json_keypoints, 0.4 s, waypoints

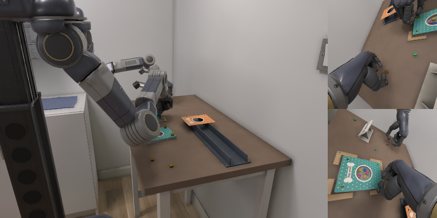R 421 129 17, 0 0 -100, 46 89 0, 6, tips 18 32 106, 18 62 108, 7 44 73, -10 40 65, -21 39 59. L 498 343 23, 0 0 -100, -64 77 0, 10, tips 17 -29 107, 17 -65 108, 6 -43 74, -10 -40 66, -21 -39 60. Base. Camera 166 -839 416, 25 90 -34, 96 -27 -1
{"right": {"points": [421.0, 128.4, 136.6, 415.2, 117.2, 16.5, 427.2, 140.3, 16.6], "thumb": [17.7, 32.2, 106.0], "index": [17.7, 62.3, 108.4], "middle": [6.7, 44.1, 72.6], "ring": [-9.7, 40.4, 65.3], "little": [-21.5, 39.2, 59.1]}, "left": {"points": [497.7, 342.8, 143.4, 488.3, 354.2, 23.4, 507.6, 331.3, 23.4], "thumb": [17.2, -29.1, 106.8], "index": [17.4, -64.7, 108.1], "middle": [6.4, -43.4, 74.2], "ring": [-10.4, -40.5, 65.8], "little": [-20.9, -39.0, 59.6]}, "base": [0.0, 0.0, 0.000]}

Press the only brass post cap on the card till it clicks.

{"right": {"points": [420.0, 127.7, 119.6, 414.2, 116.4, -0.5, 426.3, 139.8, -0.4], "thumb": [17.5, 31.3, 105.9], "index": [17.4, 62.2, 108.3], "middle": [6.6, 44.2, 72.8], "ring": [-9.7, 40.5, 65.5], "little": [-21.2, 39.2, 59.4]}, "left": {"points": [497.1, 342.1, 144.0, 487.7, 353.5, 23.9, 507.0, 330.5, 24.0], "thumb": [17.2, -29.0, 106.8], "index": [17.1, -64.8, 108.1], "middle": [6.3, -43.4, 73.7], "ring": [-9.7, -39.7, 66.0], "little": [-20.3, -39.0, 59.4]}}
